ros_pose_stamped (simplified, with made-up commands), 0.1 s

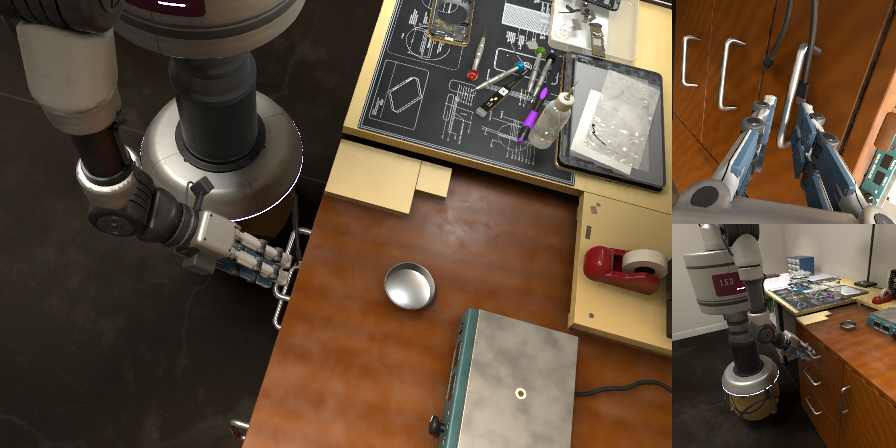R 375 234 643, -15 73 -67, 0 67 74, 26. Camera 743 353 1523, -47 -4 -88, -26 96 9
pose: {position: {x: 0.3750, y: 0.2337, z: 0.6434}, orientation: {x: 0.027, y: -0.912, z: -0.402, w: 0.068}}
gripper: {position: 0.0256}

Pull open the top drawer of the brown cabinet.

pose: {position: {x: 0.3735, y: 0.2412, z: 0.6384}, orientation: {x: 0.030, y: -0.912, z: -0.402, w: 0.069}}
